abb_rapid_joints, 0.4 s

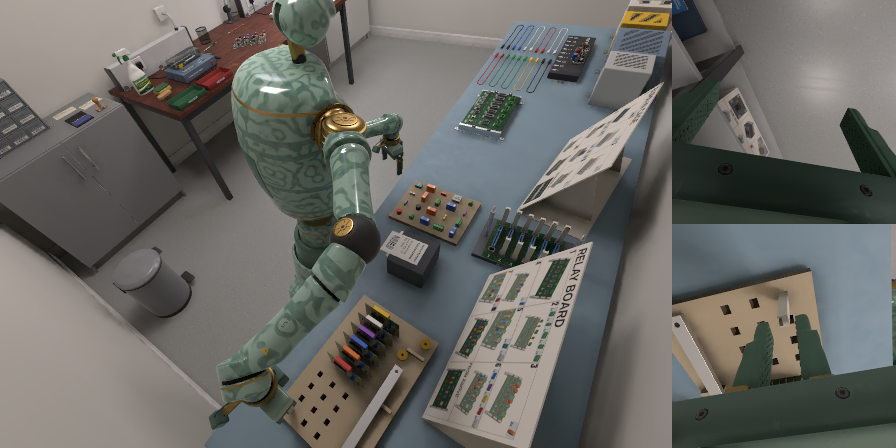R joints 85 107 123 62 51 89 -37, -313 -628 935, 1 0 -100, -42 91 -1, 22. L joints 14 -3 -22 91 42 -122 65, 398 105 706, 0 0 -100, 0 100 0, 110. Torso joints 326. Base. Camera -166 -869 1697, 16 62 -77, 89 -42 -15
T_ROB_R: MoveAbsJ [84.6,107.4,122.7,61.7,50.9,88.7,-37.1], vmax, fine, tool0;
T_ROB_R: g_MoveTo 21.8;
T_ROB_L: MoveAbsJ [14.4,-2.7,-22.3,91.1,42.3,-122.2,64.7], vmax, fine, tool0;
T_ROB_L: g_MoveTo 110.0;
Set_torso [326.4];
Set_base [0.0,0.0,0.0];

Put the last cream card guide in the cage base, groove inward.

T_ROB_R: MoveAbsJ [86.2,107.5,122.6,61.5,51.3,86.5,-36.2], vmax, fine, tool0;
